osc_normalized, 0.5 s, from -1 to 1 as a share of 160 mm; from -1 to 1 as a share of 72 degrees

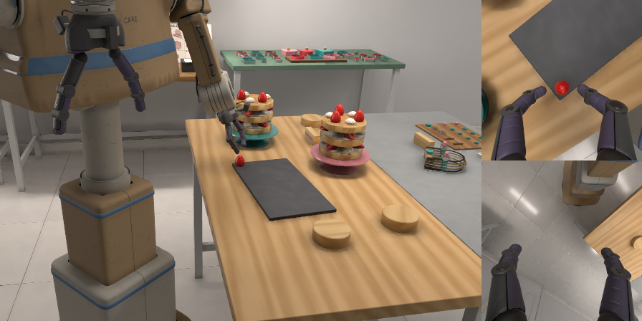R 366 -249 1301, 0 0 -100, 0 100 0, 126, tips 0 -74 146, 0 74 147. L 51 518 934, 37 12 -92, 31 -95 0, 50, tips 0 34 146, 0 -33 146. Base. Camera 941 -661 1522, -55 73 -40, 79 61 3

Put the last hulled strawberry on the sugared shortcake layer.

[0.000, -0.002, 0.000, 0.000, 0.000, 0.000, -1.00, 0.000, 0.000, 0.000, 0.000, 0.000, 0.000, 0.006, -0.001, -0.174, 0.000, 0.000, 0.000, 0.38, 0.000, -0.043, 0.000, 0.000, 0.034, 0.000, 0.000, 0.000, 0.000]
